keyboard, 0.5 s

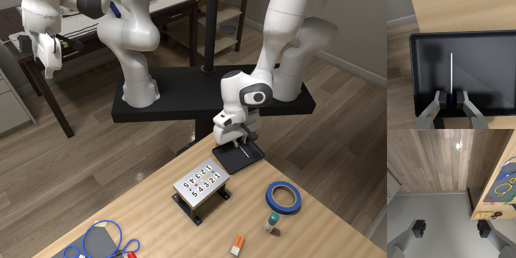R -435 417 622, -30 93 -23, 62 0 -78, 80. L 187 773 626, 19 92 -35, -88 0 -47, 14. Camera 799, 0 74 67, 100 0 0

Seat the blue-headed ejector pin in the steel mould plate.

L> f6 s1 x14
